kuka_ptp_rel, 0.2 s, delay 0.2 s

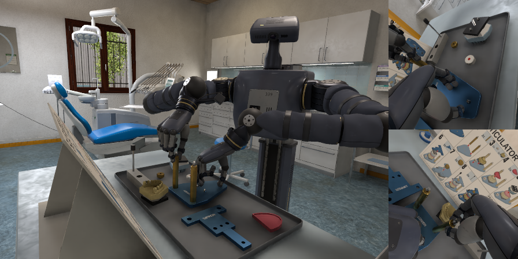R joints 77 30 -72 110 48 -92 67, 548 -61 114, 0 0 -100, 100 8 0, 2, tips 16 36 124, 16 63 126, 7 45 70, -10 42 62, -22 41 56. L joints 77 36 -87 113 66 -54 20, 469 9 32, 1 0 -100, -49 87 0, 40, tips 16 -19 124, 24 -74 126, 7 -74 125, -9 -40 66, -22 -39 59. Torso joints 654. Camera 1031 389 330, -76 -61 -20, -63 77 3

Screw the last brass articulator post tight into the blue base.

R: PTP_REL {A1 0.00, A2 -0.05, A3 -0.02, A4 -0.10, A5 0.00, A6 0.03, A7 -0.04}
R: GRIP(9.8)
R: SET_index({index_x 0.0, index_y 1.5, index_z 0.7})
L: PTP_REL {A1 -0.01, A2 0.01, A3 0.00, A4 -0.08, A5 0.07, A6 0.04, A7 -0.09}
L: GRIP(38.1)
